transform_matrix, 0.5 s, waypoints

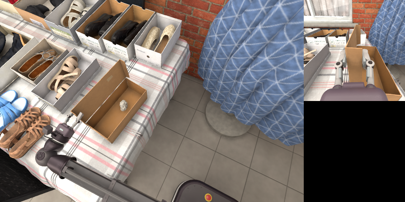R 193 793 217, 99 -4 12, -4 -100 6, 28. Camera 100 374 883, 38 23 -90, 46 -89 -3
matrix: -0.118 -0.044 0.992 0.193 0.066 -0.997 -0.036 0.793 0.991 0.062 0.120 0.217; gripper: 0.028

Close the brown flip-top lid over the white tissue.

matrix: -0.082 -0.039 0.996 0.188 -0.286 -0.956 -0.061 0.754 0.955 -0.289 0.068 0.207; gripper: 0.025
